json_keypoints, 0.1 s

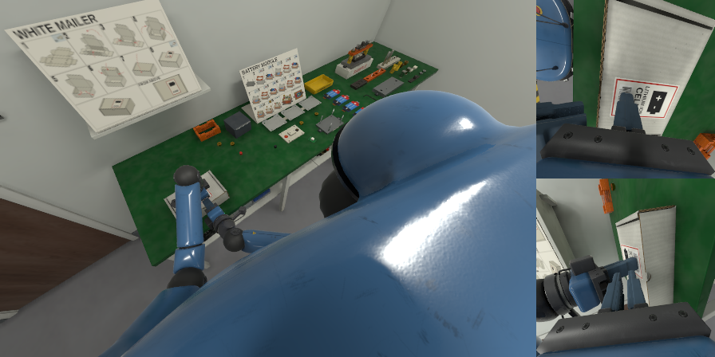R 457 -32 122, 94 3 -34, -34 -1 -94, 12. L 521 -30 84, 18 0 -98, 98 2 18, 0. Base. Camera 82 -42 801, 39 -32 -86, -63 -77 0
{"right": {"points": [344.4, -35.1, 162.1, 462.8, -31.8, 136.9, 451.9, -32.1, 106.4]}, "left": {"points": [500.0, -29.8, 202.1, 531.2, -29.3, 85.8, 511.5, -29.8, 82.3]}, "base": [0.0, 0.0, 0.000]}

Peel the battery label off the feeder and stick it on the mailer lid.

{"right": {"points": [335.5, -71.6, 197.8, 458.6, -68.2, 185.7, 438.2, -68.6, 128.9]}, "left": {"points": [498.7, -7.9, 235.8, 549.6, -7.0, 123.1, 490.6, -8.4, 112.4]}, "base": [-0.1, 0.0, 0.000]}
